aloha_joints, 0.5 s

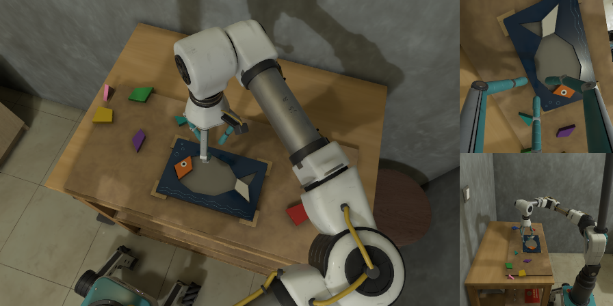R joints 109 41 -85 96 -83 100 99, 559 -127 74, -1 -1 -100, -73 68 0, 39, tips 0 -26 199, 22 13 200, -22 13 199. Torso joints 198. Base. Camera 292 -288 734, 37 15 -92, 44 -90 3
[1.909, 0.715, -1.490, 1.677, -1.454, 1.740, 1.724, 0.22, 0.000, -0.026, 0.199, 0.022, 0.013, 0.200, -0.022, 0.013, 0.199, 0.198, 0.000, 0.000, 0.000]

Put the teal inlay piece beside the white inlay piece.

[1.883, 0.436, -1.483, 1.433, -1.492, 1.713, 0.922, 0.22, 0.000, -0.026, 0.199, 0.022, 0.013, 0.199, -0.022, 0.013, 0.199, 0.198, 0.000, 0.000, 0.000]
